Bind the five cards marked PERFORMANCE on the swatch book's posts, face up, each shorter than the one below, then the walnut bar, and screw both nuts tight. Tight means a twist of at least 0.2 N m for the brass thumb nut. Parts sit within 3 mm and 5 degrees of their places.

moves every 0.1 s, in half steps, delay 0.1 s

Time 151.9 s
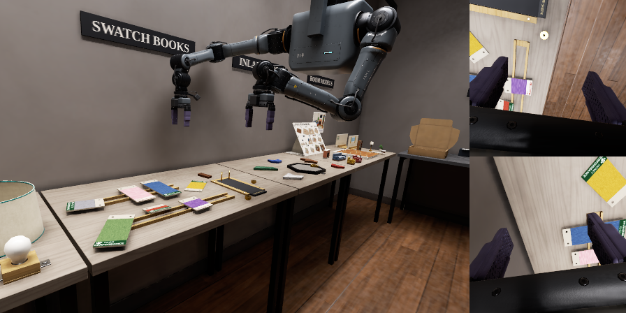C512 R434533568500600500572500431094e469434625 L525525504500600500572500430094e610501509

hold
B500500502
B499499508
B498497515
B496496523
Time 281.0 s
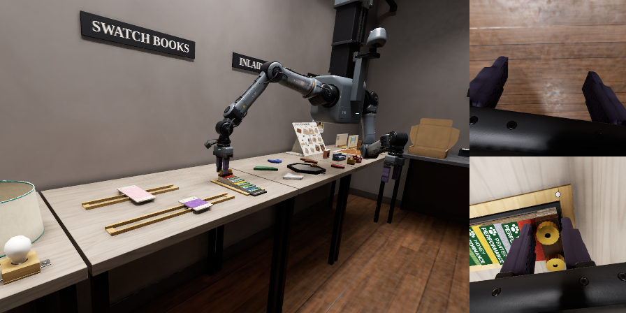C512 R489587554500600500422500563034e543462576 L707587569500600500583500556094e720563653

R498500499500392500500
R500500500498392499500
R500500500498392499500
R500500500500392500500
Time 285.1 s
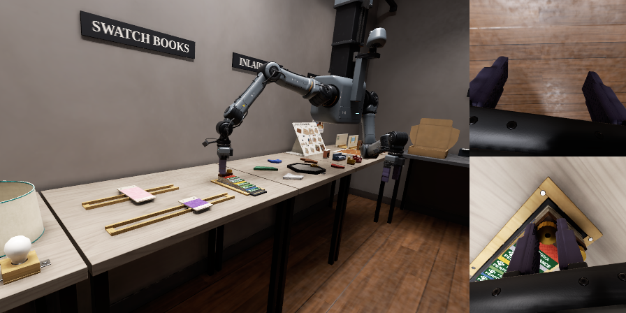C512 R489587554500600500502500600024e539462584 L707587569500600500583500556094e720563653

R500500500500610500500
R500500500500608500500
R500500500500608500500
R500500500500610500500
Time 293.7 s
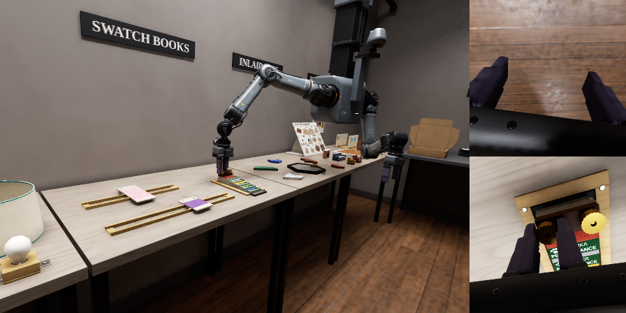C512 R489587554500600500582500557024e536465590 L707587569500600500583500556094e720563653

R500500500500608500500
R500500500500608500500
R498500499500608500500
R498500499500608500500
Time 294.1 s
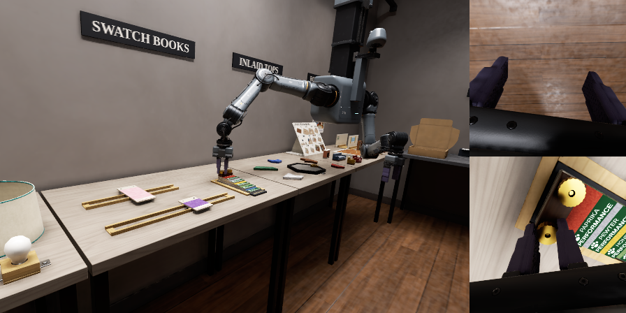C512 R489587554500600500594500467024e533471597 L707587569500600500583500556094e720563653

R500500500500610500500
R501500498500610500500
R501500498500608500500
R501500498500600500510
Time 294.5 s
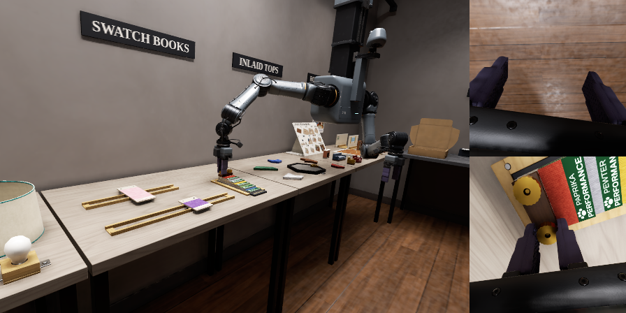C512 R489587554500600500548500412024e532476601 L707587569500600500583500556094e720563653

R501500498500562500500
R500500500500522500500
hold
R498500499500492500500
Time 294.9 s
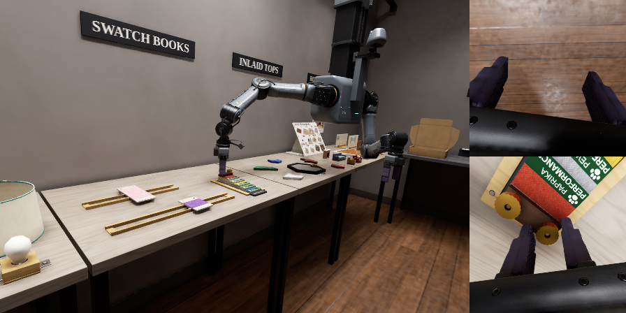C512 R489587554500600500511500401034e532480603 L707587569500600500583500556094e720563653

R498500499500452500500
R500500500499410502500
R500500500499394502500
R502500501500392500500
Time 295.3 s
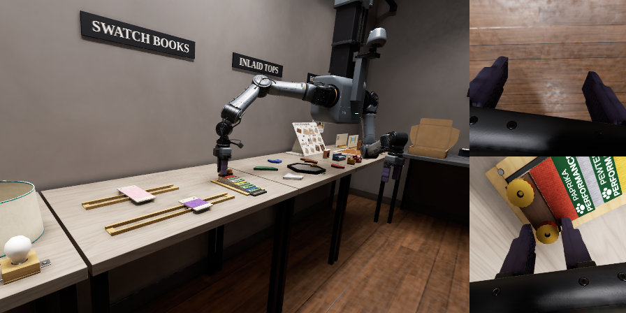C512 R489587554500600500554500416034e532477602 L707587569500600500583500556094e720563653

R501500498500390500500
R500498500500390500500
R500500500502392501500
R500500500500392500500
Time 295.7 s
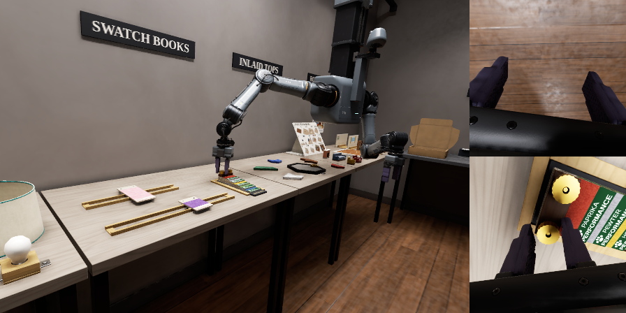C512 R489587554500600500599500484034e534471597 L707587569500600500583500556094e720563653

R500500500500392500500
R500500500500392500500
R501500498500392500500
R500500500500392500500
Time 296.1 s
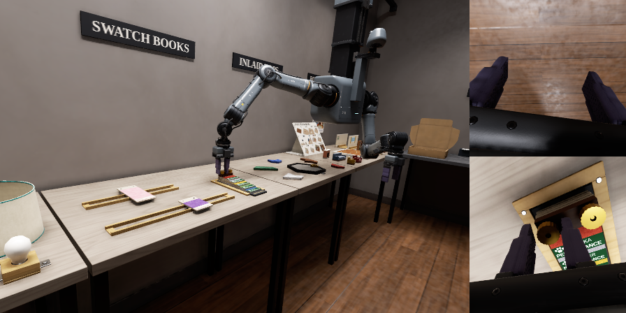C512 R489587554500600500578500563034e536466591 L707587569500600500583500556094e720563653

R500500500500390500500
R500500500500390500500
R500500500500392500500
R500500500500392500500
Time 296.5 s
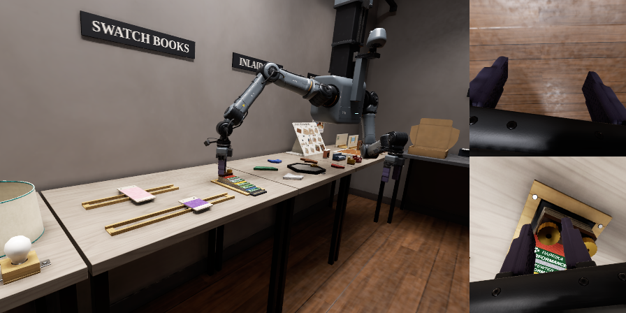C512 R489587554500600500495500600034e540463582 L707587569500600500583500556094e720563653

R500500500500392500500
R500500500500392500500
R500500500500392500500
R500500500498392499500
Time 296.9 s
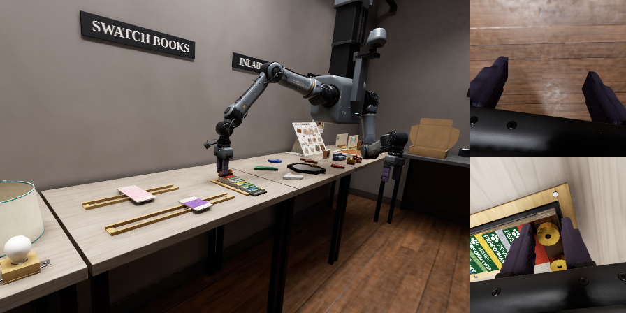C512 R489587554500600500423499563034e542462576 L707587569500600500583500556094e720563653

R500500500498392499500
R500500500500390500500
R500500500500390500500
R498498499500392500500
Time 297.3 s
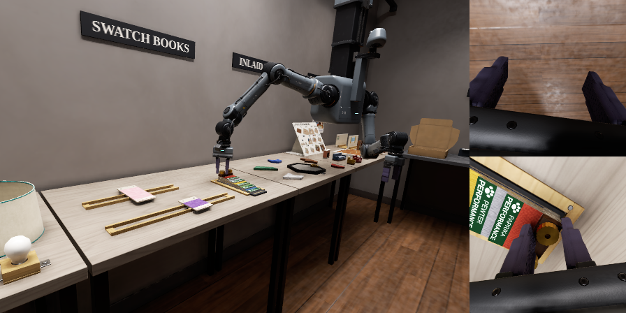C512 R489587554500600500400500495034e544463572 L707587569500600500583500556094e720563653

R500500500500392500500
R500500500500392500500
R500500500500392500500e506508487
R500500500500392500500
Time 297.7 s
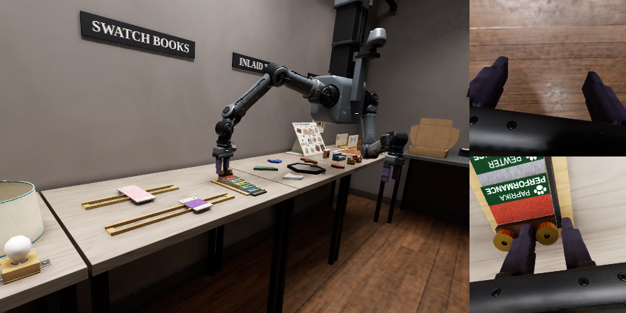C512 R489587554500600500445500417034e547465567 L707587569500600500583500556094e720563653

R500500500500390500500
R500500500500390500500
R500500500500392500500
R500500500500400500500
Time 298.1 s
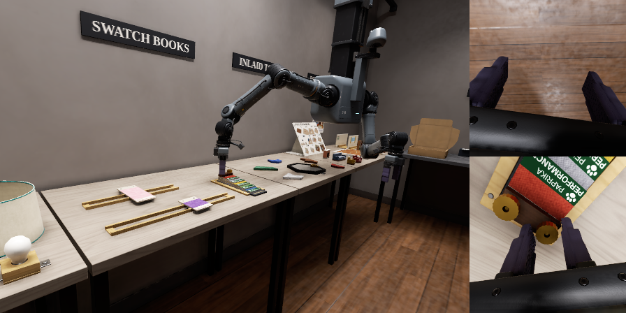C512 R489587554500600500515500401034e548467564 L707587569500600500583500556094e720563653

R500500500500438500500
R500500500500478500500
hold
R500500500500502500479
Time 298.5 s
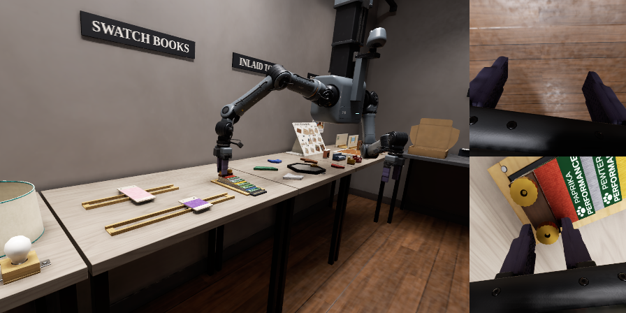C512 R489587554500600500552500414034e549469563 L707587569500600500583500556094e720563653

hold
hold
hold
hold
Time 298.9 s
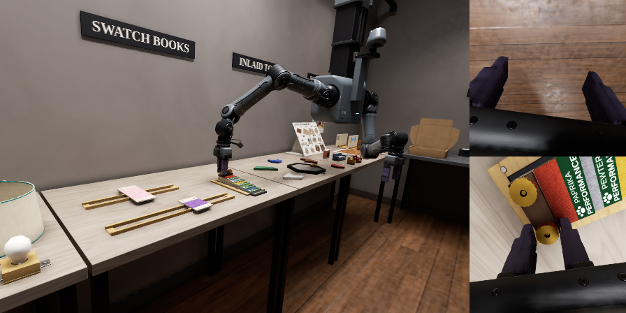C512 R489587554500600500551500414025e549469563 L707587569500600500583500556094e720563653

hold
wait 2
R500500500500544500500
R500500500500588500500
R500500500500604500500
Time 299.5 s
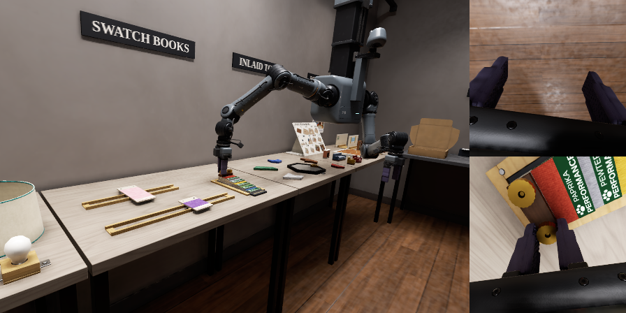C512 R489587554500600500539500408024e549468563 L707587569500600500583500556094e720563653

R500500500500604500500
R500500500500604500500
R500500500500606500500e488488521
R500500500500606500500
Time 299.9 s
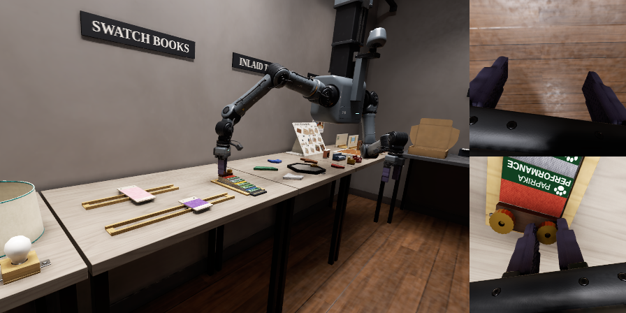C512 R489587554500600500461500408024e548466566 L707587569500600500583500556094e720563653

R501500498500604500500
R499500497500604500500
R499500497500604500500
R500500500498604499500
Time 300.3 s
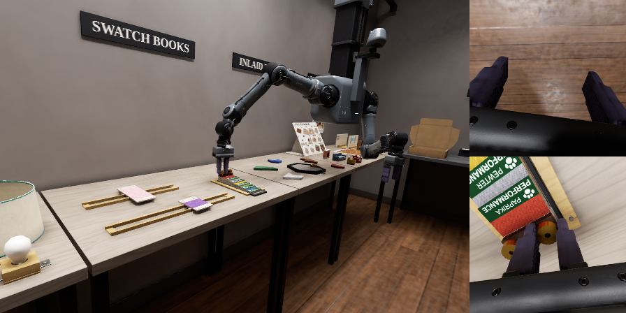C512 R489587554500600500406500465024e545464570 L707587569500600500583500556094e720563653

R500500500498604499500
R500500500500604500500
R500500500500604500500
R500500500500606500500
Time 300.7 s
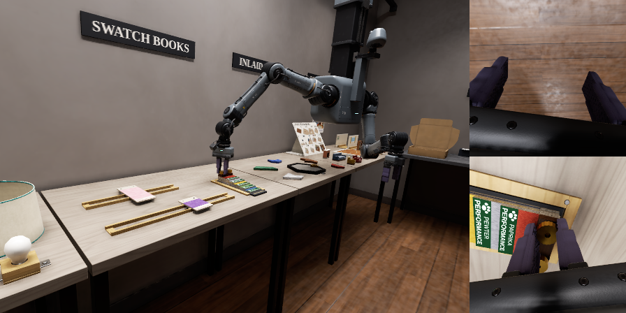C512 R489587554500600500409500542024e543463575 L707587569500600500583500556094e720563653

R500500500500606500500
R500500500500604500500
R498500499500604500500
R497500501500604500500e485506533
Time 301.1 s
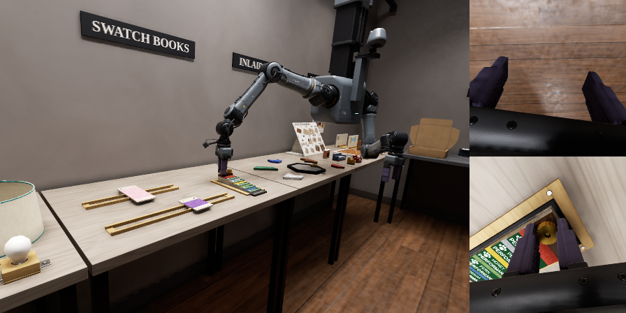C512 R489587554500600500468500595024e541462580 L707587569500600500583500556094e720563653

R499500502500604500500
R499500502500604500500
R500500500500606500500
R500500500500606500500
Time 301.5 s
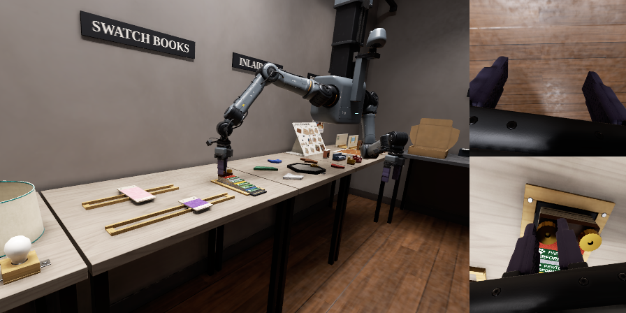C512 R489587554500600500555500584024e537465588 L707587569500600500583500556094e720563653

R500500500500604500500
R500500500500604500500
R500500500500604500500
R500500500500604500500
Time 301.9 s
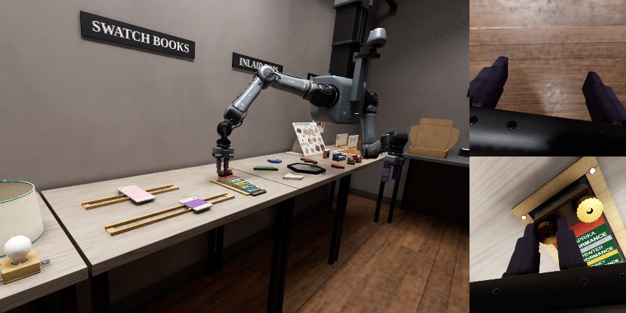C512 R489587554500600500596500528024e535467592 L707587569500600500583500556094e720563653

R501500498500604500500
R501500498500606500500
R501500498500600500500
R501500498500562500500
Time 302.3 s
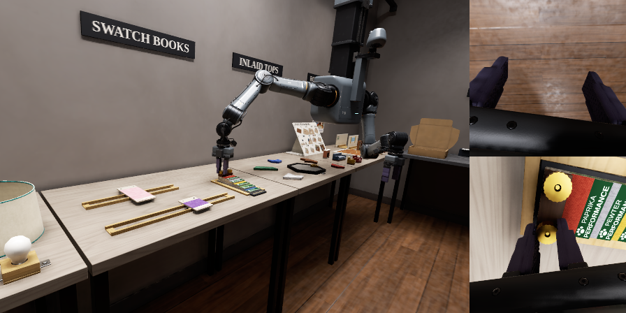C512 R489587554500600500587500451024e533472598 L707587569500600500583500556094e720563653

hold
R501500498500498500500
hold
hold
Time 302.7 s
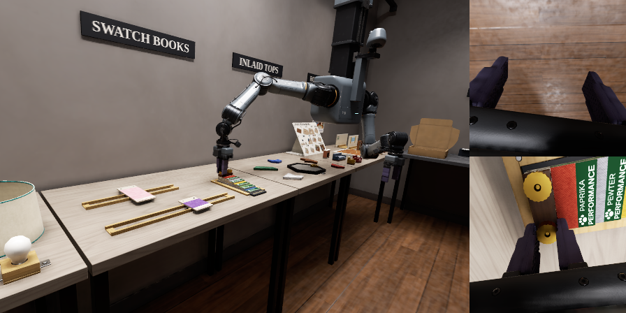C512 R489587554500600501572500431024e533474599 L707587569500600500583500556094e720563653

hold
hold
R500500500500498500518
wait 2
R500500500500500500500
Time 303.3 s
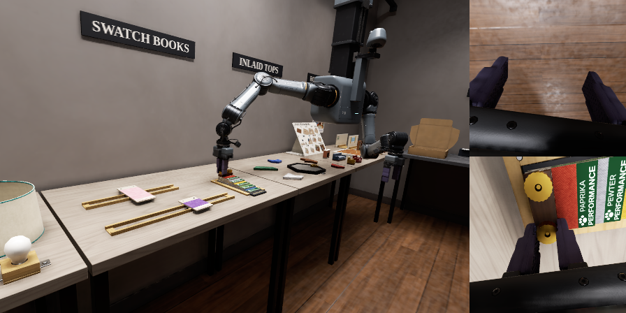C512 R489587554500600500573500431030e533474599 L707587569500600500583500556094e720563653

hold
R500486500
R500468500500500500528
R499444502
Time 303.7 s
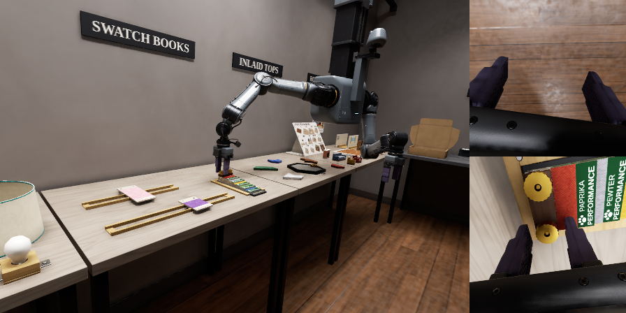C512 R489585554500600500573500432049e533472600 L707587569500600500583500556094e720563653

R500422500
R500406500
R500400500
R500404500
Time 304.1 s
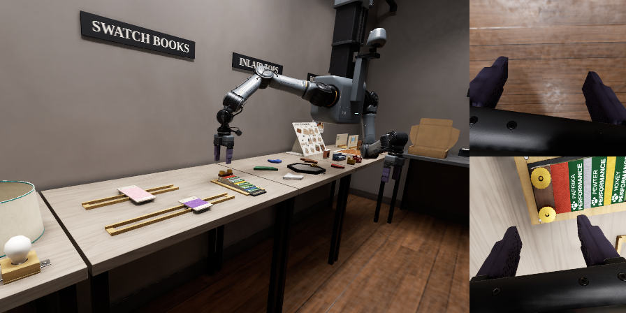C512 R489570554500600500573501431070e534464604 L707587569500600500583500556094e720563653

R500410500
R500430500
R500452500
R502476501
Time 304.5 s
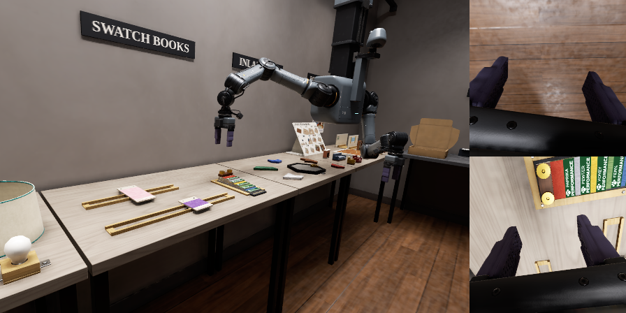C512 R489549554500600500573501431070e537453607 L707587569500600500583500556094e720563653

hold
R500500500
hold
hold
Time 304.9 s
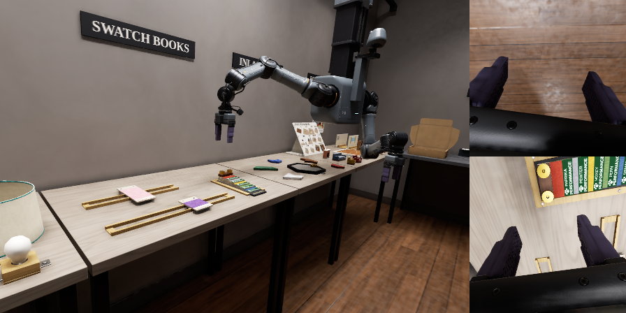C512 R489547554500600500573500431070e537452607 L707587569500600500583500556094e720563653

hold
hold
hold
hold
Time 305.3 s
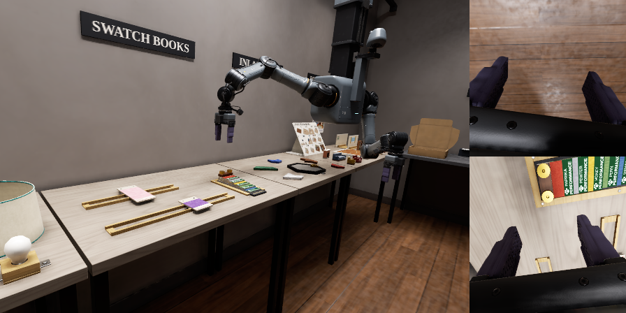C512 R489547554500600501573500431070e537452607 L707587569500600500583500556094e720563653

hold
hold
hold
hold
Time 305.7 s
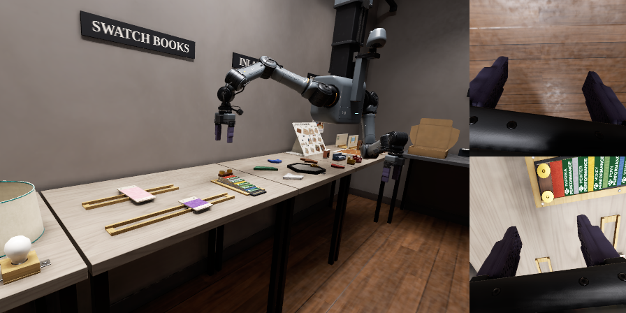C512 R489547554500600501573500431070e537452607 L707587569500600500583500556094e720563653

done
